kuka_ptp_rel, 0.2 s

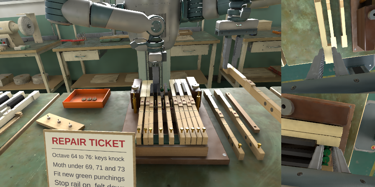R joints 99 15 -103 117 -88 76 11, 469 7 34, 0 0 -100, -100 2 0, 21. L joints 107 59 -99 125 -80 90 -115, 482 297 130, 0 0 -100, -1 -100 0, 22. Torso joints 640. Camera 1178 0 372, -89 -8 -45, -6 100 -7

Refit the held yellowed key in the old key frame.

R: PTP_REL {A1 0.04, A2 0.00, A3 0.04, A4 -0.02, A5 0.09, A6 0.05, A7 -0.03}
R: GRIP(35.7)
L: GRIP(0.0)
